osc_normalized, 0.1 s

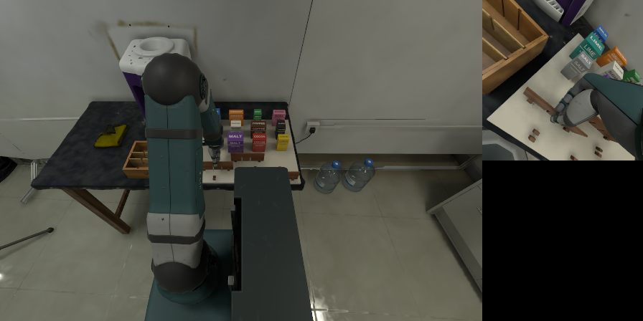R 52 -457 813, -1 31 -95, -2 -95 -31, 0, tips 14 27 126, 20 40 115, 5 42 112. Base. Head -90 52. Camera -60 98 1533, 0 -61 -79, -100 0 0

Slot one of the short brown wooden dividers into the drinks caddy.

[0.000, 0.002, 0.002, 0.000, 0.000, 0.000, 1.00, 0.000, 0.000, 0.000, -0.003, 0.007, 0.005, 0.000, 0.000, 0.000, 0.000, 0.000, 0.000, 0.000, 0.000]
